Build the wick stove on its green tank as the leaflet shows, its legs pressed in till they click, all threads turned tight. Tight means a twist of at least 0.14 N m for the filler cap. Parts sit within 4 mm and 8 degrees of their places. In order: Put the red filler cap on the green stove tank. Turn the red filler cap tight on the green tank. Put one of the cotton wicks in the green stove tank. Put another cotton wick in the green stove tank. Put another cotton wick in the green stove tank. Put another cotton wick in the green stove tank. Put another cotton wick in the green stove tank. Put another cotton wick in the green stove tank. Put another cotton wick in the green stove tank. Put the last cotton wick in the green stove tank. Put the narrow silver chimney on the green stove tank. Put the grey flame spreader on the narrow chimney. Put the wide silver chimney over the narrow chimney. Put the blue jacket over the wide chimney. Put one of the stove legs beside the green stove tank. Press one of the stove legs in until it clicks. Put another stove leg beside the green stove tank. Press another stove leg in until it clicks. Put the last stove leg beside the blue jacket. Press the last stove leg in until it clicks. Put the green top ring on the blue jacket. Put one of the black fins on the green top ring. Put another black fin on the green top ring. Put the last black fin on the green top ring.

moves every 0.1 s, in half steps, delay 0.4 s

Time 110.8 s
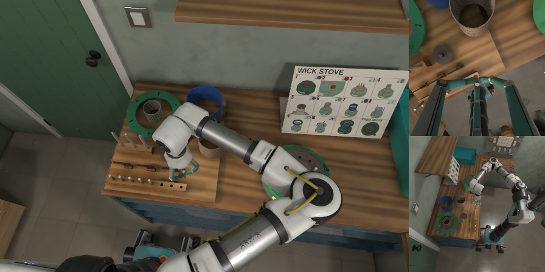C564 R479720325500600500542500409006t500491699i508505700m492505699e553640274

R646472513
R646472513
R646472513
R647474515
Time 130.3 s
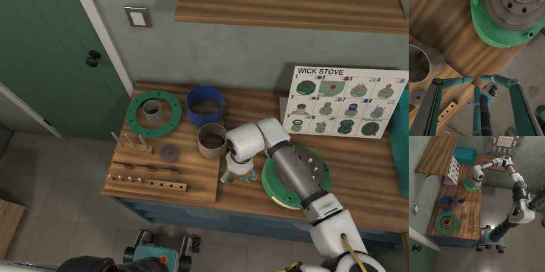C564 R514723321500600500507500400022t500483699i515509700m485509700e561642249

R341516502500494500500e440522630
R339516502
R339514502500494500500
R338514501
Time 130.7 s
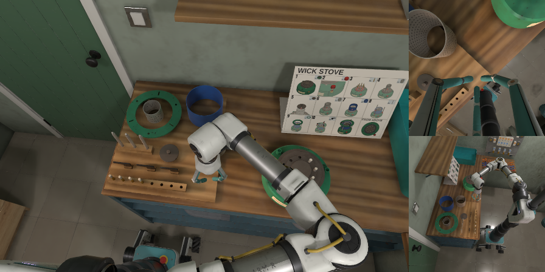C564 R490726322500600500510500401022t500483699i515509700m485509700e555646268

R338514501501494502500
R340514500
R346518499501494502500e386530602
R356524501e386530588
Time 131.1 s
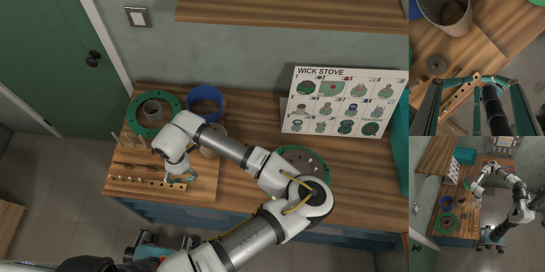C564 R466729323501600500513500401022t500483699i515509700m485509700e543650290

R382528501500496500500e403526568
R410526499
R442520498
R466512498501498502500
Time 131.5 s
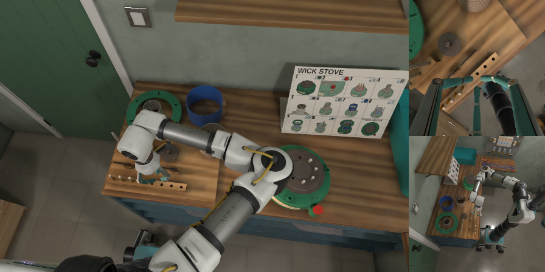C564 R445731324500600500515500401022t500483699i515509700m485509700e530654304

hold
hold
hold
hold
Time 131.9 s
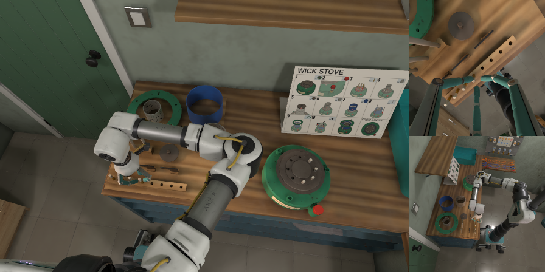C564 R429736324501600499517499401022t500483699i515509700m485509700e515658314

hold
R498510501
R498524505
R498532505
R497532503
R497530499
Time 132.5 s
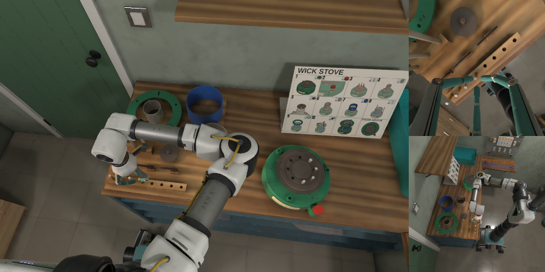C564 R427736325500600500518500402022t500483699i515509700m485509700e515659314

R497526499
hold
hold
hold
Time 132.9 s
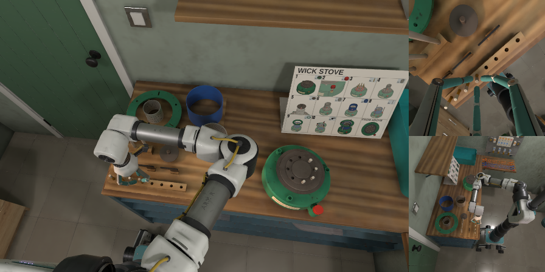C564 R427741325500600500518500402022t500483699i515509700m485509700e515661313

R498500496
hold
hold
hold
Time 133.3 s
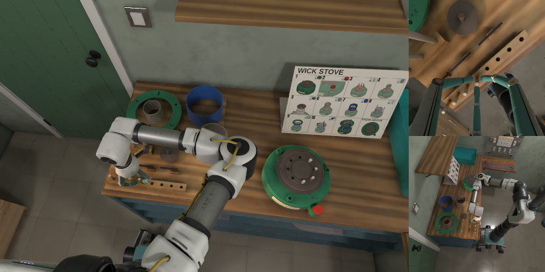C564 R427743325500600500518500402022t500483699i515509700m485509700e515662313

Rt500508500i492496500m508496500
hold
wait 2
Rt500503500i497498499m503498499
Rt500504500i495497498m504497498
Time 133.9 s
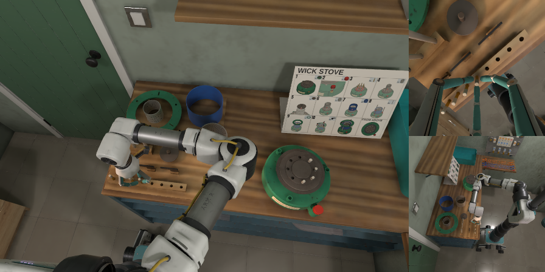C564 R427744325500600500518500402009t500489699i510506700m490506700e515662313

R497500499t500505500i494496498m505496498
Rt500505499i493495497m506495497
Rt500506498i492494497m507494496
Rt500506497m508494496
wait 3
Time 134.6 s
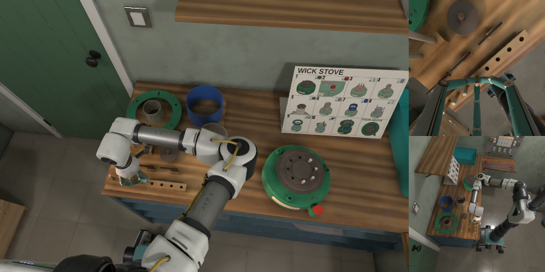C564 R427744325500600500518500402006t500491701i508505700m491505700e515662313

R497476499
R497452499
R497434499
R501430497
R513436501500496500500
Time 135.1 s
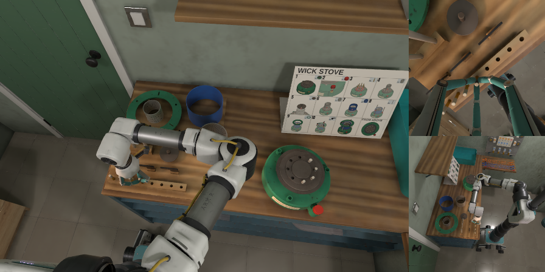C564 R427743325500600500518500402006t500491700i508504700m492504699e515662313

R532444503499494498500
R562450507500488500500
R590454510500486500500
R618460513500482500500
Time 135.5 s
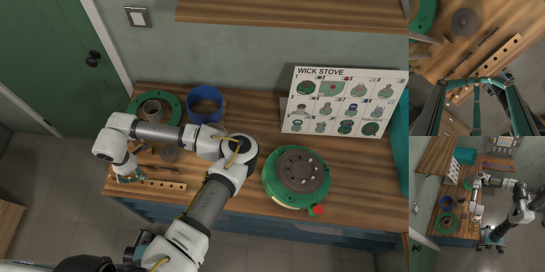C564 R428734325500600500518500402006t500491700i508504700m492504699e516658314

R633464513499480498500e612458412
R643468515499478498500
R645470516499478498500
R645472516500478500500
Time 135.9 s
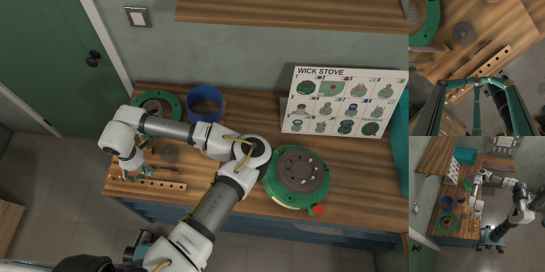C564 R439727327500600500524500403006t500491700i508504700m492504699e526653307

R647474515500478500500
R648476517500478500500
R648476517501478497500
R648478517501478497500
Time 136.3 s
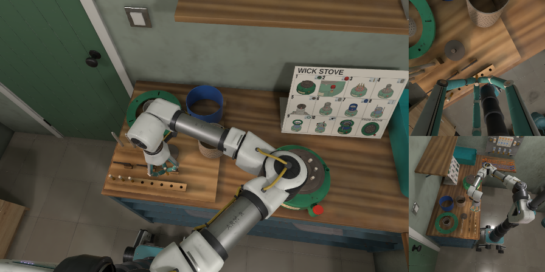C564 R459723329500600500534500406006t500491700i508504700m492504699e538648296

R646476518501478497500
R648476517499478498500
R647474515499478498500
R647472515499478498500
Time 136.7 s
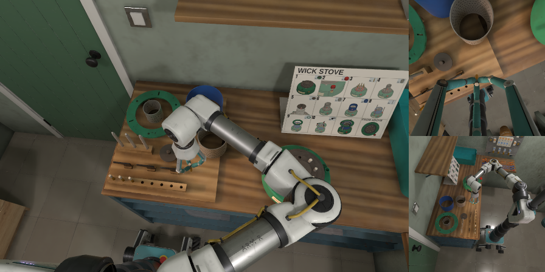C564 R484719332500600500546500411006t500491700i508504700m492504699e552644275

R647470515502478499500e524478426
R645466516502478499500
R645464516502480499500
R643460517500480500500
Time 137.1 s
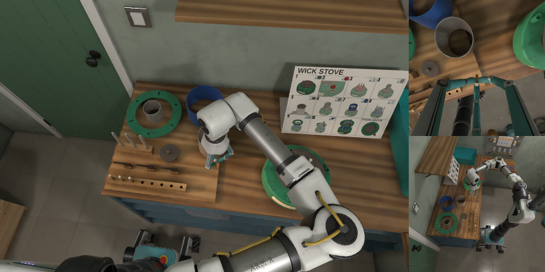C564 R507716334500600499556499417006t500491700i508504700m492504699e558642262

R643460517499478498500
R645464516499478498500
R647474515501478497500
R647486515502478499500
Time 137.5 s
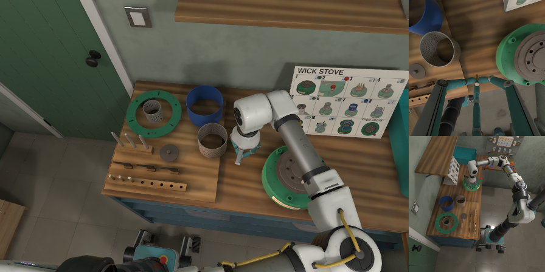C564 R530711337500600500564500424006t500491700i508504700m492504699e560639253

R647496515502478499500
R642506513501478497500
R633510513501480497500
R612512511501484497500
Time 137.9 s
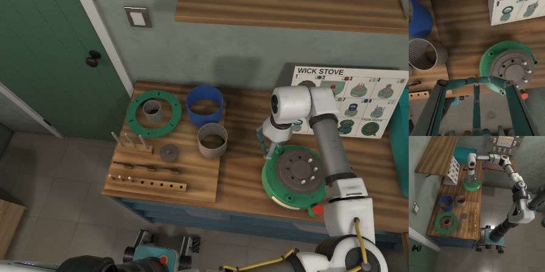C564 R552707339500600500573500431006t500491700i508504700m492504699e561639250

R588510506499486498500
R554514504
R527516501
R509516500
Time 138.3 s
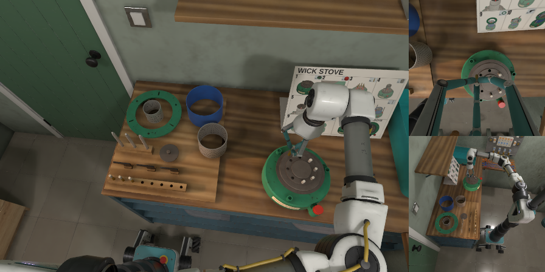C564 R573709341500600500580500439006t500491700i508504700m492504699e560639252

hold
R497506499502500499500
hold
hold
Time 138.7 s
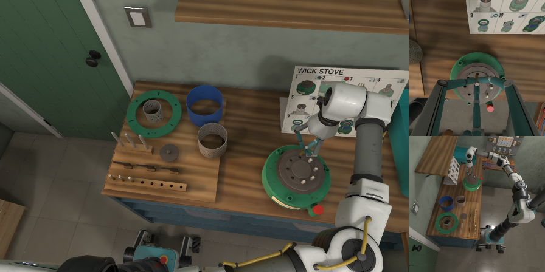C564 R581711342500600499582500443006t500491700i508504700m492504699e560640255

hold
R497496497
hold
hold
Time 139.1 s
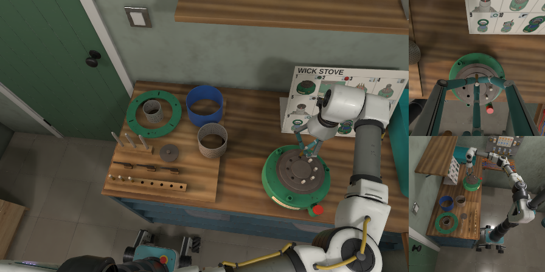C564 R581712342500600500582500443006t500491700i508504700m492504699e560640254

hold
hold
R497496497
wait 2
R498504495
R499510492
R498518490
R497520493
R496522495
R497526497
R497532497e499506507
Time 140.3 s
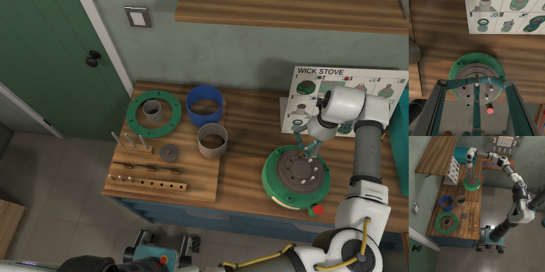C564 R581713341500600500582500443006t500491700i508504700m492504699e560640254

R497540497e499504507
R497544497
R497544497
R497532497
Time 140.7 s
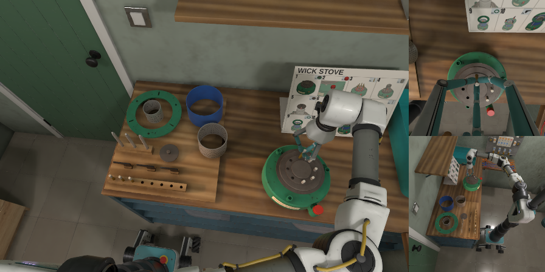C564 R581717341500600500582500443006t500491700i508504700m492504699e560641253

hold
hold
hold
hold
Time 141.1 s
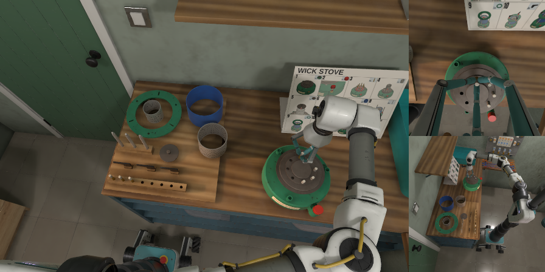C564 R581724341500600500582500443006t500491700i508504700m492504699e560642254

hold
Rt500501500i499500500m501500500
Rt500499500i500500501m500500501
Ri501500500m499500500
